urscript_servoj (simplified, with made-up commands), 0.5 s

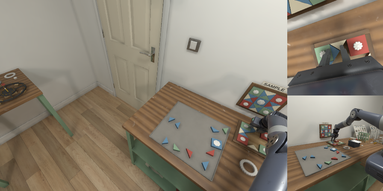R joints 6 82 27 5 47 -10, 815 -59 35, 41 2 -91, 4 -100 -1, 33. Torso joints 541. Base. Camera 5 206 771, 55 46 -70, 65 -76 0
servoj([0.0963, 1.4334, 0.4628, 0.0816, 0.8284, -0.1748])
rq_move(178)
set_torso([0.541])
set_base([0.000, 0.000, 0.0000])

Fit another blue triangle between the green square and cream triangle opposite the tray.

servoj([0.0286, 1.2960, 0.6607, 0.0324, 0.7907, -0.0405])
rq_move(166)
set_base([0.000, 0.000, -0.0003])
